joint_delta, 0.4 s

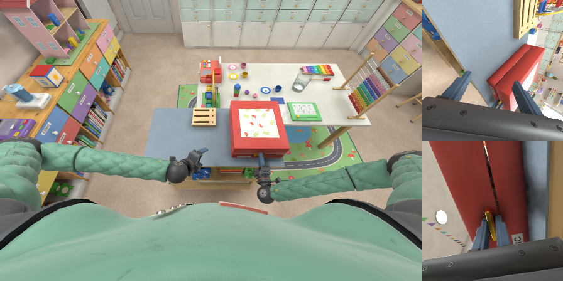R joints 40 51 -118 109 -66 -94 39, 492 -274 827, 100 -1 1, 1 0 -100, 13. L joints 45 48 -105 131 -14 -59 -12, 455 46 897, 60 -43 -67, 55 -39 74, 80. Torso joints 911. Base. Head 0 60. Camera 125 -1 1652, 49 0 -87, 0 -100 0

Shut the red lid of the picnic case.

R498498501496502502503499 L500500500501500500500500 B500500500
